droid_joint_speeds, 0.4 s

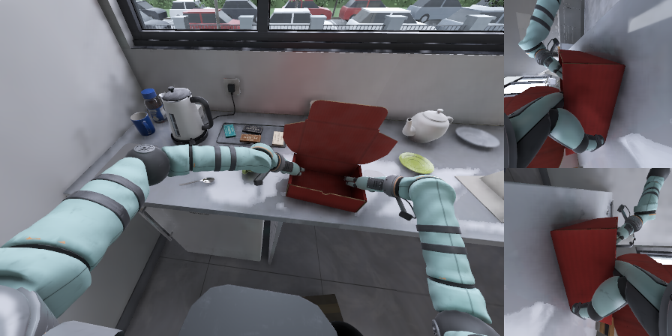R joints 20 30 9 98 87 -83 -67, 543 -306 883, 65 -7 -76, 15 99 4, 30, tips 13 18 105, 18 61 106, 4 60 105. L joints 78 29 -82 79 67 -26 -25, 576 -75 886, 64 -12 -76, 15 99 -3, 30, tips 13 -18 105, 18 -61 105, 4 -61 105. Torso joints 258. Base. Head 8 42. Camera 133 10 1382, 66 10 -75, 13 -99 -2

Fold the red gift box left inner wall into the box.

[0.12, 0.17, -0.06, 0.02, 0.16, -0.18, 0.34, 0.63, 0.000, -0.002, 0.000, -0.002, 0.003, 0.000, -0.001, 0.002, 0.000, 0.21, 0.04, -0.10, -0.01, 0.53, -0.04, -0.19, 0.63, 0.000, 0.000, 0.000, 0.000, 0.000, 0.000, 0.000, 0.000, 0.000, 0.000, 0.000, 0.000, 0.000, 0.00, 0.00]
